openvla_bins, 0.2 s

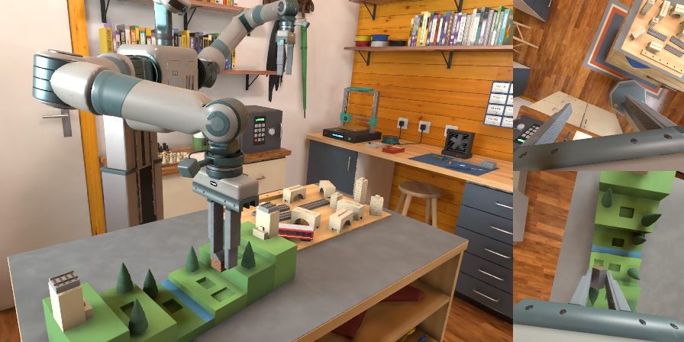R -62 162 673, -3 96 29, -71 -23 67, 31. L 122 -431 1553, -4 96 29, -35 26 -90, 128. Base. Camera 470, 4 -96 -29

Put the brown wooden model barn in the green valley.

127 148 134 129 129 129 0 128 128 128 128 128 128 255 128 128 128
